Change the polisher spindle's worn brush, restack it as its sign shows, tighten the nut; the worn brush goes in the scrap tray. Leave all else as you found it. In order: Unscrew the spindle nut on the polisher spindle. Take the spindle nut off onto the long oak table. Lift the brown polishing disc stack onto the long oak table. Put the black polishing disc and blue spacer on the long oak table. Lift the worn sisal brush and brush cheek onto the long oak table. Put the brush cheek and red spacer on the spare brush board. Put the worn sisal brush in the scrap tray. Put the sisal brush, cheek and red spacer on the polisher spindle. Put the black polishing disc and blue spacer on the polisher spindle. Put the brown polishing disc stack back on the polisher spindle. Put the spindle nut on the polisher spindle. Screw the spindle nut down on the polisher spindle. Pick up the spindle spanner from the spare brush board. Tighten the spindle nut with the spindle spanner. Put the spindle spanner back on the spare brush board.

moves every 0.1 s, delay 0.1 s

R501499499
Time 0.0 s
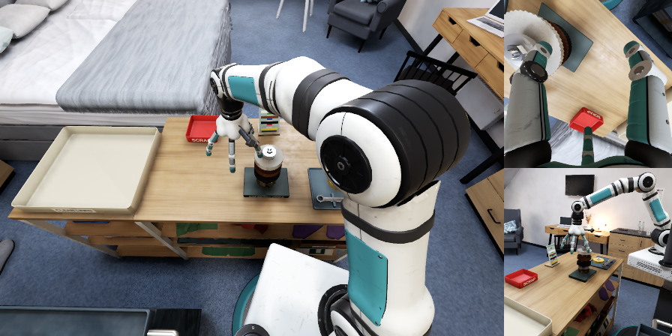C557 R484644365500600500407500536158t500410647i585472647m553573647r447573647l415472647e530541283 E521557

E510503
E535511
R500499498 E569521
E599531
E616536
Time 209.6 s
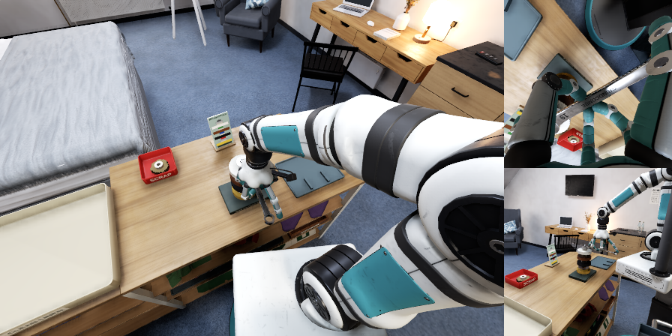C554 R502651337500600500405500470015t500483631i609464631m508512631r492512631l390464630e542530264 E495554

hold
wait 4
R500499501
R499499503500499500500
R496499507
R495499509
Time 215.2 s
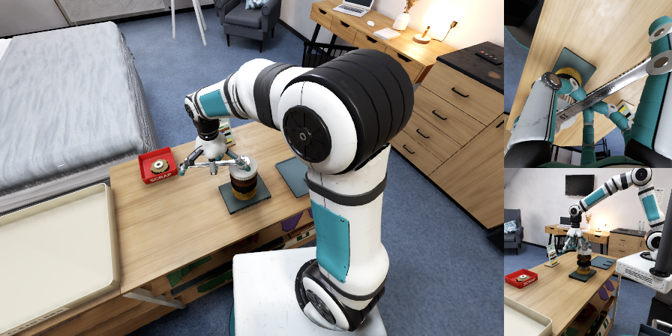C554 R467651363500600500493500600014t500482632i609464631m508511631r493512631l390464630e521537293 E495554

R501498507501507500500
R501498507501506500500
R501498505500504500500
hold
hold
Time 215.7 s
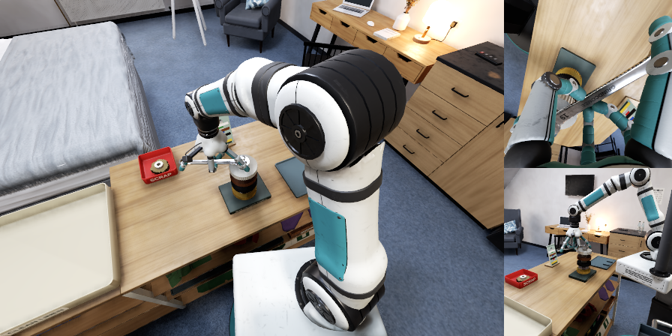C554 R467651365500600500503500600014t500482632i609464631m508511631r493512631l390464630e520538295 E495554

R501498501
hold
hold
R501498503501502500500
R501498505501505500500
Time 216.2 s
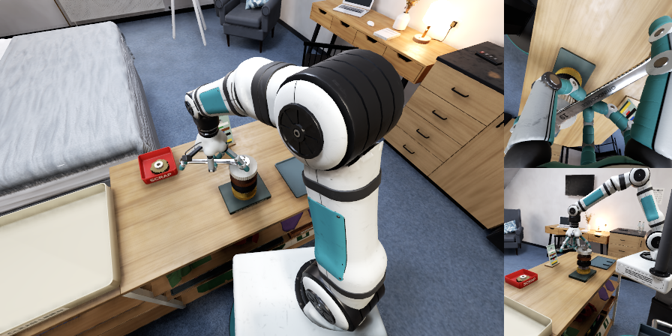C554 R467651365500600500503500600014t500482632i609464631m508511631r492512631l390464630e520538295 E495554

R502498506501507501500
R502498507500507501500
R502498505500504500500
hold
R501498502
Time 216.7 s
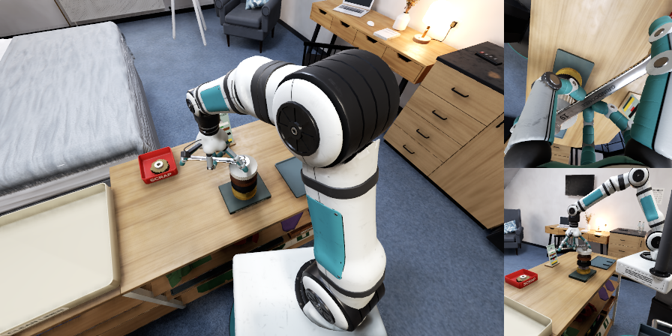C554 R467651368500600500513500599014t500482632i609464631m508511631r493512631l390464630e520538296 E495554

hold
hold
hold
R502498503501502500500
R502498505501505500500
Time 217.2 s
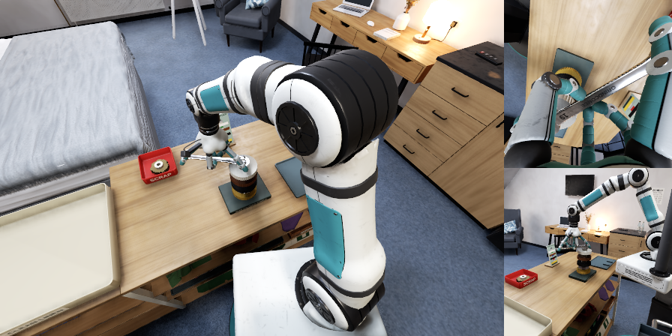C554 R467651368500600500513500599014t500482632i609464631m508511631r492512631l390464630e520538296 E495554

R502498506500507500500
R502498507500507500500
R502498506
hold
hold
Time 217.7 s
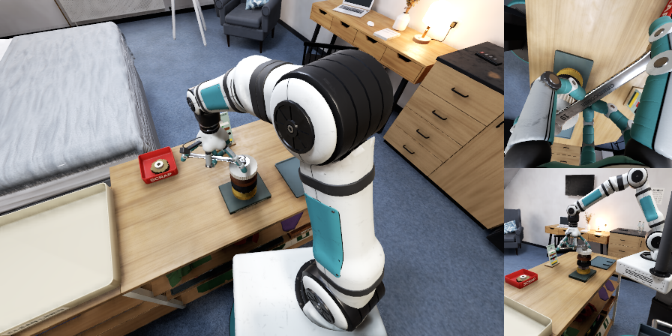C554 R467651370501600500523500597014t500481632i609464631m509510630r493511631l390464630e519539298 E495554

R501498500501494501500
R500498495501488501500
R500498495500491500500
R500498497
R498498498500499500500
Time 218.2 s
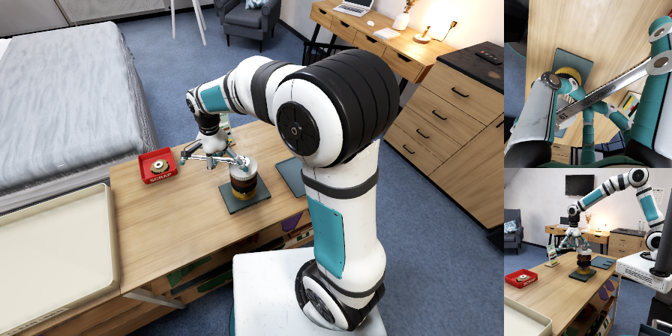C554 R467651368500600500513500599014t500481632i609464631m508511631r493511631l390464630e520538296 E495554

R495498498
R491498498
R490499497
R489499497
R490496497
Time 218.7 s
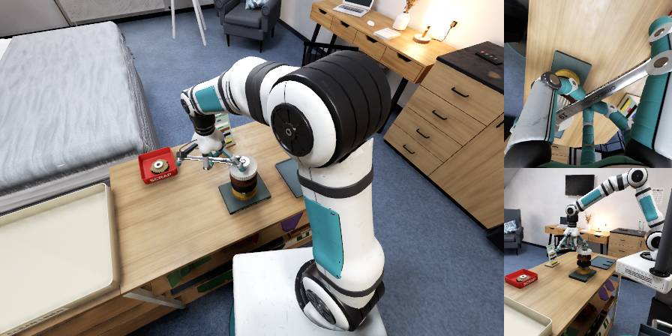C554 R463651367500600500512500599014t500481632i609464631m508511631r493511631l390464630e518539296 E495554

R498487495
R508478492500499500500
R521475486500497500500
R532480481500496500500
R543491476500495500500
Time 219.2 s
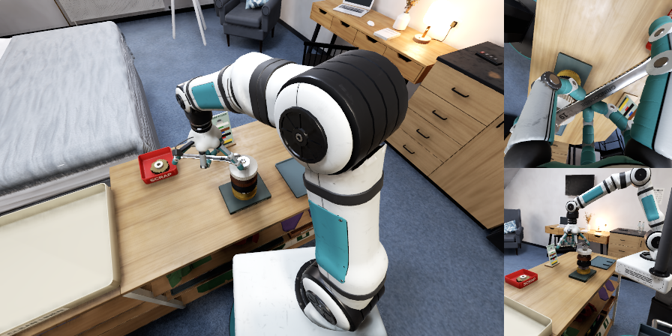C554 R465644364500600500510500600014t500481632i609464631m508511631r493511631l390464630e522536291 E495554

R549501474500494500500
R552507475500494500500
R553511478500493500500
R553514482500493500500
R550516486499494499500
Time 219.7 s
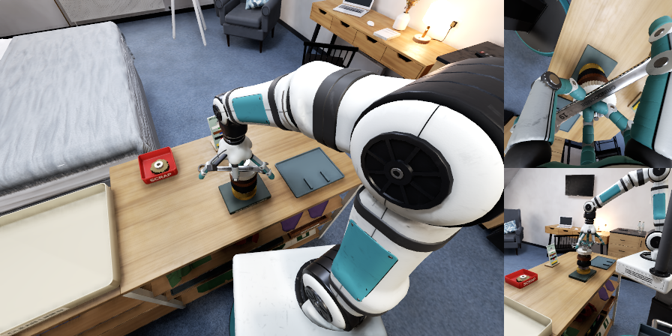C554 R492646351499600501497499600014t500481632i609464631m508511631r493511631l390464630e537530273 E495554

R540514491499495499500
R529511495500496499500
R527512498500496499500
R532515499500496500500
R541521502500495500500
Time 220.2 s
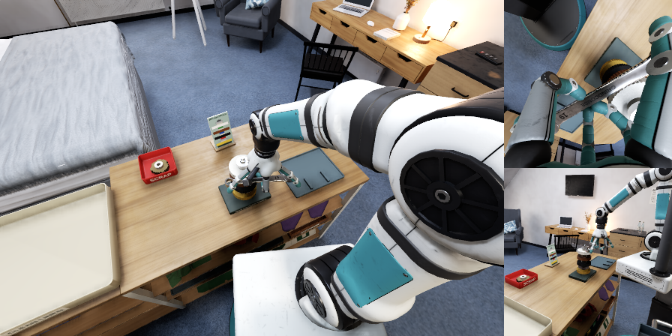C554 R509653347500600500489500599014t500481632i609464631m508511630r493511631l390464630e540530271 E495554

R548525505500494500500
R550527510500493499500
R550527514501493499500
R548527519501493499500
R547527522500494499500
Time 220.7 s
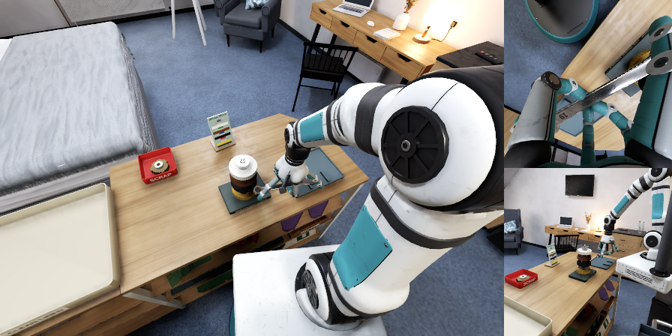C554 R533666351499600500478500598014t500481632i609464631m508511630r493511631l390464630e540531280 E495554

R545526526500494499500
R544526530501494499500
R542526532501494499500
R539526534501494500500
R537525536501494500500
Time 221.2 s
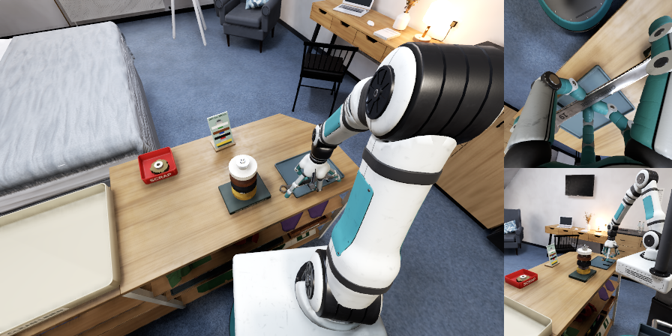C554 R556681365499600500467500594014t500481632i609464631m508511630r493511631l390464630e547538302 E495554

R534524535500495499500
R527519529500496499500
R519513521501497499500
R510506511
hold
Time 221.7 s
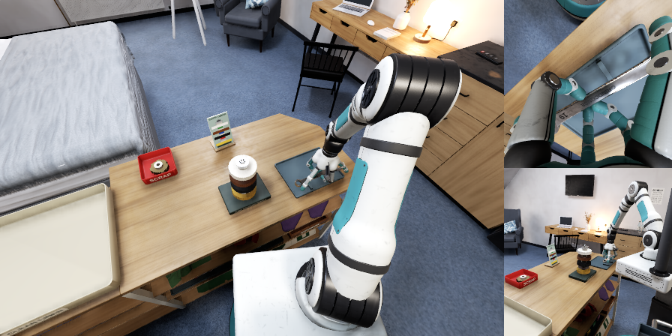C554 R573693381500600500459500591014t500481632i609464631m508511630r493511631l390464630e556551320 E495554

hold
hold
hold
hold
hold
hold
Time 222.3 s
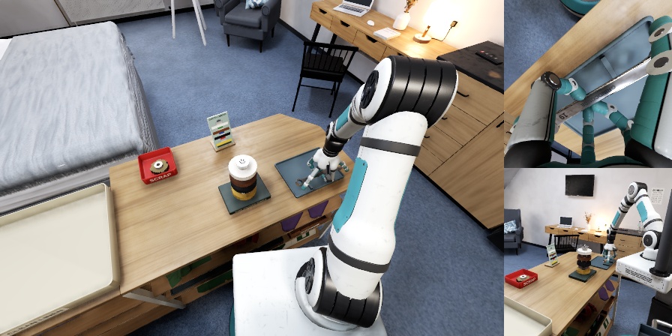C554 R573693382500600500459500591014t500481632i609464631m508511630r493511631l390464630e556551320 E495554

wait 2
R500508499
R499517499500499500500
R499519499
R500515500
R500512499
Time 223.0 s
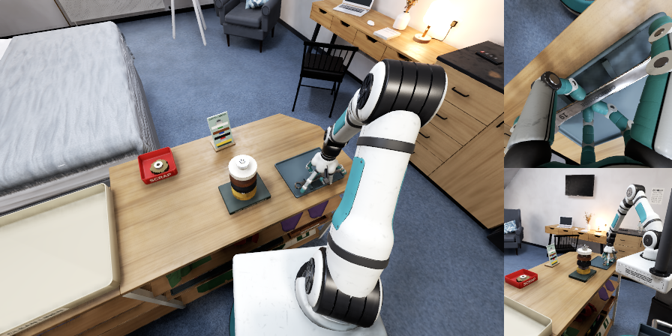C554 R573700382500600500458500591014t500481632i609464631m508511630r493511631l390464630e557554323 E495554

R500509499
R500504499
hold
hold
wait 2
R500500499t500509494i501500499m498494496r502494496
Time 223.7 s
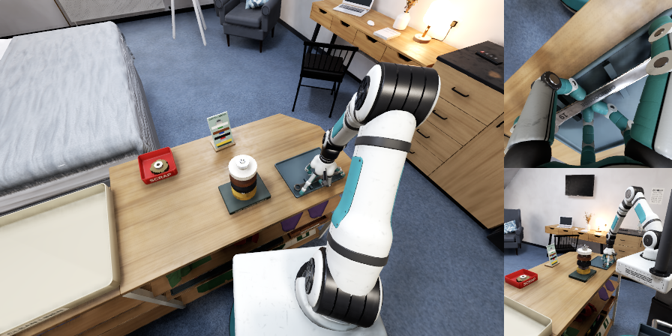C554 R573704382500600500458500591014t500481632i609464631m508511630r493511631l390464630e558557326 E495554

Rt500499500i500499500m500499500r500499500
R500499499i501500500m501500500r499500500
Ri500501500r499500500
Rt500500499i499500500m501501499r499500499
Rt500499499i499500500r499501499
Rt500496500m503504500r497504500
Rt500495500i499500501m506507501r494507501l499500499
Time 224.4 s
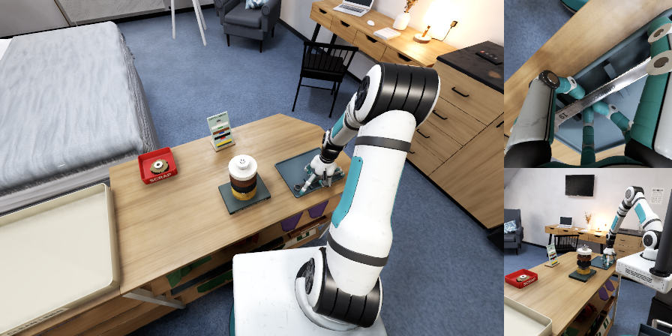C554 R572704382500600500458500591019t500478632i608465631m509513631r491513631l390464630e558557326 E495554

Ri502499499l499500500
Rt500499500i503499499m503504501l498500499
Rt500502500i506498496m501501501r499501501
Ri502499499
Rm500500501
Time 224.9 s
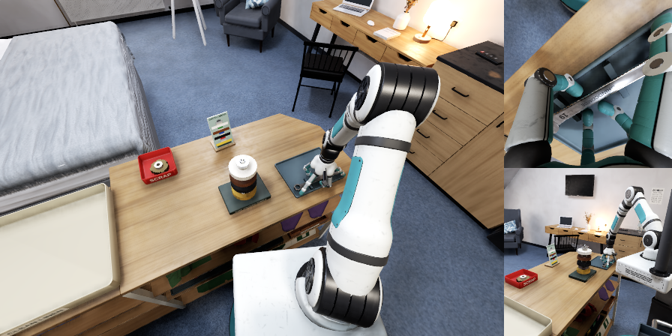C554 R573704382500600500458500591033t500474632i613463629m514519632r486519632l388464629e558557326 E495554

hold
hold
R501490499t500496500m502503500r498503500
R501479499t500493500m504506500r496506500
R501467498t500490503m506508503r494508503
R501458497t500491506m507509507r493509507
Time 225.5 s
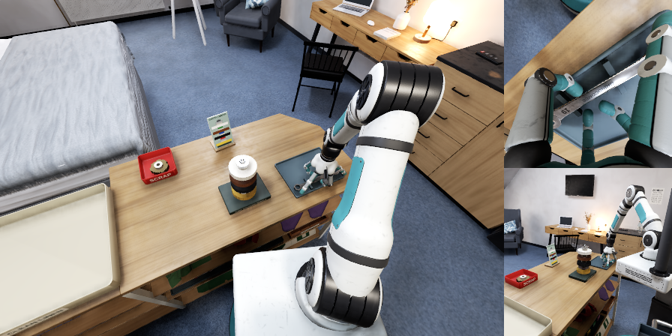C554 R573700381500600500458500591038t500472632i613463629m516522633r484522632l388464629e557554324 E495554

R503454494t500489511m506509510r493509510
R504454491t500489511m505507509r495507509
R505455490t500489507m506509507r493509507
R505458490t500489503m507510504r493510504
R504467491t500489501m507510502r493510502
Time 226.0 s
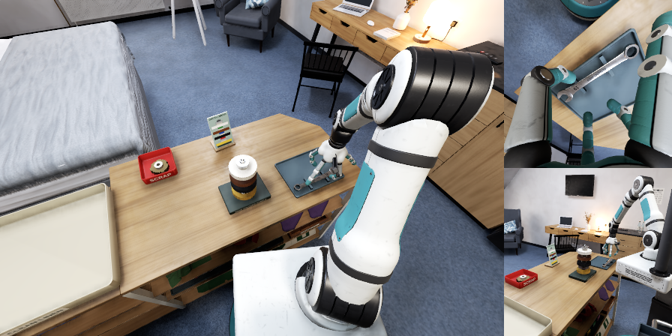C554 R574676379500600501458499591071t500455646i613463629m526535645r474535645l388464629e554542308 E495554

R502477494t500490500m506509500r494509500
R501489497m504506500r496506500
R501496499
hold
hold
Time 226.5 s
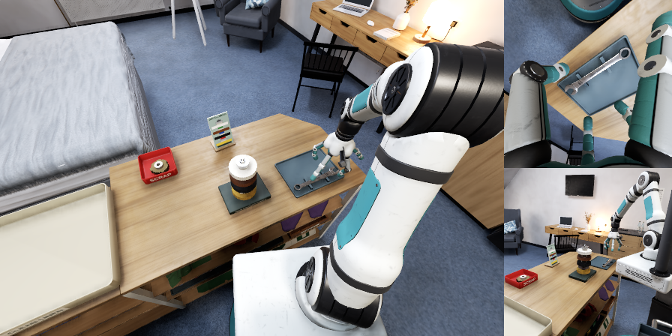C554 R575666376500600500458500591099t500442646i613463629m534546647r466547646l388464629e552538301 E495554

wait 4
R500500498
hold
R500499499
hold
hold
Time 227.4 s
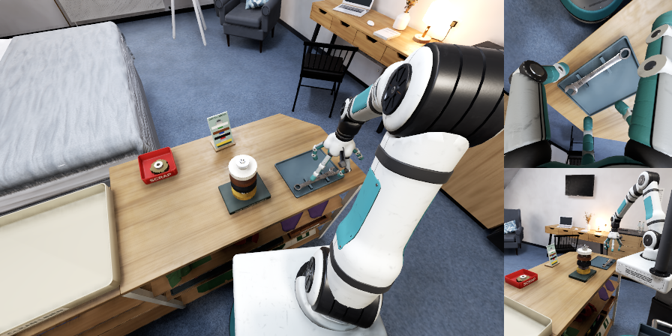C554 R575666376500600500458500591100t500442646i613463629m534547647r466547646l388464629e552538301 E495554

hold
hold
hold
hold
hold
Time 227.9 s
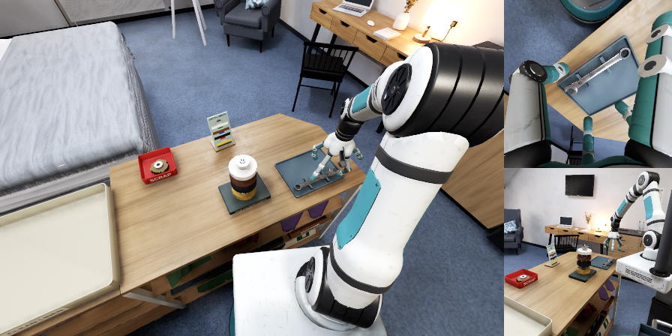C554 R575666376500600500458500591100t500442646i613463629m534547647r466547646l388464629e552538301 E495554

done
